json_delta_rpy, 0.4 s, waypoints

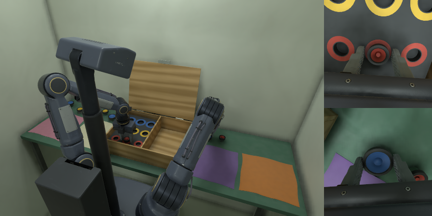R 585 -270 31, 0 0 -100, 71 -71 0, 53. L 354 139 80, 9 0 -100, 1 -100 0, 49. Base. Camera -417 -340 846, 79 28 -54, 34 -94 0

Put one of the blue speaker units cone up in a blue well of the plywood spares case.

{"right": {"position": {"x": 0.2, "y": 0.5, "z": -0.7}, "grip": 0.43}, "left": {"position": {"x": -0.5, "y": -0.3, "z": 11.6}, "rotation": {"roll": -0.1, "pitch": -0.1, "yaw": 0.0}}}
